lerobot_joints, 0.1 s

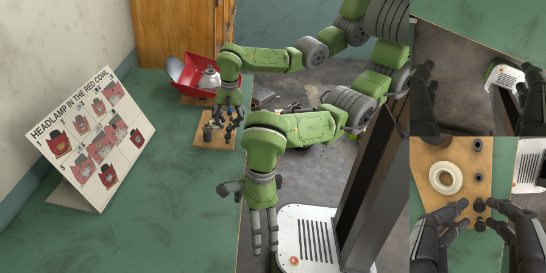R joints -30 -5 62 47 134 129 -16, 472 28 55, 0 0 -100, -100 1 0, 25, tips 18 -21 147, 18 21 146, -18 20 146, -18 -21 146. L joints 48 -17 82 46 56 -142 119, 362 507 125, 0 0 -100, 36 -93 0, 126, tips 18 74 147, 18 -74 147, -18 -74 147, -18 74 147. Torso joints 781. Base. Camera 386 979 730, 14 -78 -61, -99 -17 -2
{"right_j1.pos": -29.9, "right_j2.pos": -5.5, "right_j3.pos": 61.6, "right_j4.pos": 46.9, "right_j5.pos": 133.7, "right_j6.pos": 129.0, "right_j7.pos": -16.2, "right_grip.pos": 20, "right_thumb_x.pos": 18.4, "right_thumb_y.pos": -20.8, "right_thumb_z.pos": 146.6, "right_index_x.pos": 18.4, "right_index_y.pos": 20.6, "right_index_z.pos": 146.4, "right_middle_x.pos": -18.4, "right_middle_y.pos": 20.3, "right_middle_z.pos": 146.4, "right_ring_x.pos": -18.4, "right_ring_y.pos": -20.7, "right_ring_z.pos": 146.4, "left_j1.pos": 47.8, "left_j2.pos": -17.4, "left_j3.pos": 82.2, "left_j4.pos": 45.6, "left_j5.pos": 55.9, "left_j6.pos": -142.4, "left_j7.pos": 118.9, "left_grip.pos": 100, "left_thumb_x.pos": 18.4, "left_thumb_y.pos": 74.0, "left_thumb_z.pos": 146.6, "left_index_x.pos": 18.4, "left_index_y.pos": -74.1, "left_index_z.pos": 146.5, "left_middle_x.pos": -18.4, "left_middle_y.pos": -74.1, "left_middle_z.pos": 146.5, "left_ring_x.pos": -18.4, "left_ring_y.pos": 74.1, "left_ring_z.pos": 146.5, "t1.pos": 780.9, "forward.pos": 0.0, "left.pos": 0.0, "turn_left.pos": 0.0}

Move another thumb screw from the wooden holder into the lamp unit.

{"right_j1.pos": -30.0, "right_j2.pos": -5.4, "right_j3.pos": 59.0, "right_j4.pos": 47.7, "right_j5.pos": 135.3, "right_j6.pos": 126.3, "right_j7.pos": -14.4, "right_grip.pos": 20, "right_thumb_x.pos": 18.5, "right_thumb_y.pos": -20.7, "right_thumb_z.pos": 146.6, "right_index_x.pos": 18.4, "right_index_y.pos": 20.2, "right_index_z.pos": 146.4, "right_middle_x.pos": -18.4, "right_middle_y.pos": 20.0, "right_middle_z.pos": 146.4, "right_ring_x.pos": -18.4, "right_ring_y.pos": -20.5, "right_ring_z.pos": 146.5, "left_j1.pos": 47.8, "left_j2.pos": -17.5, "left_j3.pos": 82.2, "left_j4.pos": 45.6, "left_j5.pos": 55.9, "left_j6.pos": -142.4, "left_j7.pos": 118.9, "left_grip.pos": 100, "left_thumb_x.pos": 18.4, "left_thumb_y.pos": 74.0, "left_thumb_z.pos": 146.6, "left_index_x.pos": 18.4, "left_index_y.pos": -74.1, "left_index_z.pos": 146.5, "left_middle_x.pos": -18.4, "left_middle_y.pos": -74.1, "left_middle_z.pos": 146.5, "left_ring_x.pos": -18.4, "left_ring_y.pos": 74.1, "left_ring_z.pos": 146.5, "t1.pos": 780.8, "forward.pos": 0.1, "left.pos": 0.1, "turn_left.pos": 0.0}
